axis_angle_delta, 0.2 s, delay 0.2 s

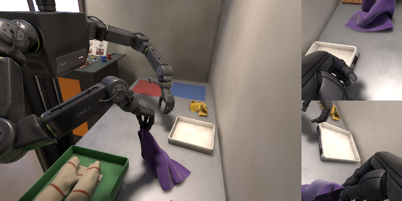R 483 -123 1003, 3 1 -100, 76 65 3, 0, tips 14 31 106, 18 42 106, 5 41 106, -11 39 102, -23 39 92. L 499 154 913, -26 0 -96, -69 70 19, 32, tips 13 -17 104, 18 -61 105, 3 -62 105, -10 -62 102, -23 -64 92. Base. Camera 627 -608 1383, -21 85 -48, 97 26 3

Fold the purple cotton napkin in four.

right position: -7.2 1.4 -0.6; rotation: 0.06 0.06 -1.00 7.8; thumb: 0.2 3.3 -1.4; index: -0.3 -1.6 -0.7; middle: -0.1 -0.9 -0.5; little: 0.0 0.1 0.0
left position: 0.0 0.0 0.0; gripper: 3.2; thumb: 0.0 0.1 0.0; index: 0.0 -0.1 0.0; middle: 0.0 0.0 0.0; ring: 0.0 0.0 0.0; little: -0.1 0.0 0.0
base: 0.0 0.0 0.0
